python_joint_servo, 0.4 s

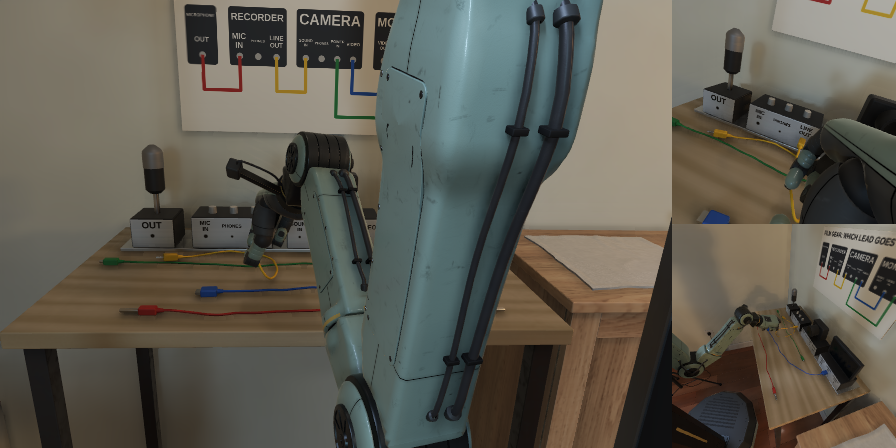R joints 53 3 126 9 -80 20, 445 -368 873, 40 5 -92, 42 -90 13, 17, tips 22 31 129, 23 81 131, 8 53 90, -13 48 79. Torso joints 565. Base. Camera 60 289 1163, 32 -90 -30, -94 -34 3
arm.servo_j([0.932, 0.046, 2.205, 0.162, -1.405, 0.355])
arm.gripper.move(0.017)
arm.move_thumb(0.022, 0.031, 0.129)
arm.move_index(0.023, 0.081, 0.131)
arm.move_middle(0.008, 0.053, 0.090)
arm.move_ring(-0.013, 0.048, 0.079)
torso.move(0.565)
base.move(0.000, 0.000, 0.000)

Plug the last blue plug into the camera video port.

arm.servo_j([0.803, 0.007, 2.109, 0.057, -1.300, 0.635])
